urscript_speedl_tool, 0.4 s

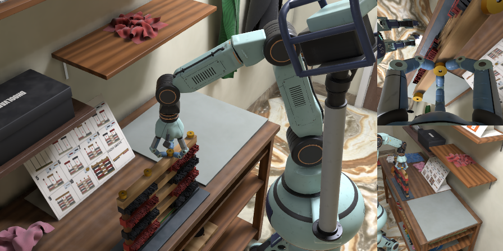R -67 1006 1143, -1 100 -1, -84 0 55, 26, tips 0 -21 132, 18 10 132, -18 10 132. Base. Camera 1289, 0 61 79, 100 1 0

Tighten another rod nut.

speedl(in_tool([0.000, 0.000, 0.000, 0.00, 0.00, 0.00]), a=5)
rq_move(247)
set_thumb([0.000, 0.028, -0.017])
set_index([-0.038, -0.020, -0.028])
set_middle([0.037, -0.022, -0.028])
set_base([0.000, 0.000, 0.000])
